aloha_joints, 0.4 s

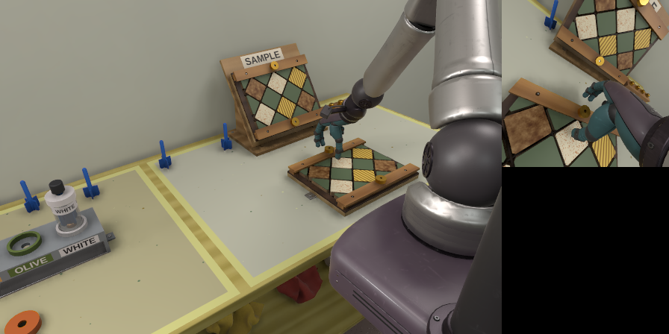R joints 47 53 19 97 -80 -4 49, 558 -246 52, -1 0 -100, 99 -13 -1, 70, tips 15 4 124, 24 90 125, 6 89 125, -10 40 66, -21 39 59. Torso joints 724. Base. Camera -134 464 610, 72 -45 -53, -55 -83 -4
[0.818, 0.925, 0.325, 1.697, -1.397, -0.070, 0.856, 0.73, 0.015, 0.004, 0.124, 0.024, 0.090, 0.125, 0.006, 0.089, 0.125, -0.010, 0.040, 0.066, -0.021, 0.039, 0.059, 0.724, 0.000, 0.000, 0.000]

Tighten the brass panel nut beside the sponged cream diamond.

[0.783, 0.929, 0.232, 1.641, -1.923, -0.262, 1.237, 0.74, 0.015, 0.004, 0.124, 0.024, 0.090, 0.125, 0.006, 0.089, 0.125, -0.010, 0.040, 0.066, -0.021, 0.039, 0.059, 0.724, 0.000, 0.000, 0.000]
